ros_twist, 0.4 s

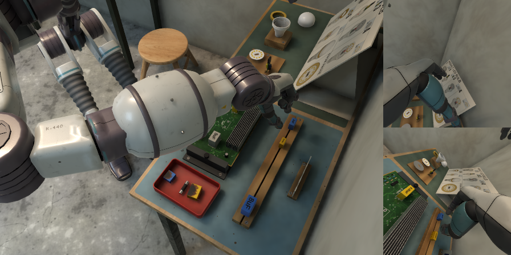R 685 266 99, 34 18 -92, -34 94 6, 18, tips 21 31 153, 23 85 155, 9 55 93. L 560 394 370, 71 28 -65, 37 -93 0, 119, tips 21 13 152, 30 -130 154, 6 -130 154. Base. Camera 973 -188 784, -49 29 -82, 59 80 -6

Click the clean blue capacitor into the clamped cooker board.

right_twist: {linear: {x: 0.017, y: 0.092, z: -0.057}, angular: {x: -0.02, y: 0.02, z: 0.00}}
right_gripper: {position: 0.018}
right_thumb: {thumb_x: 0.000, thumb_y: 0.000, thumb_z: 0.000}
right_index: {index_x: 0.000, index_y: 0.000, index_z: 0.000}
right_middle: {middle_x: 0.000, middle_y: 0.000, middle_z: 0.000}
left_twist: {linear: {x: 0.000, y: 0.000, z: 0.000}, angular: {x: 0.00, y: 0.00, z: 0.00}}
left_gripper: {position: 0.119}
left_thumb: {thumb_x: 0.000, thumb_y: 0.000, thumb_z: 0.000}
left_index: {index_x: 0.000, index_y: 0.000, index_z: 0.000}
left_middle: {middle_x: 0.000, middle_y: 0.000, middle_z: 0.000}
cmd_vel: {linear: {x: 0.000, y: 0.000}, angular: {z: 0.000}}
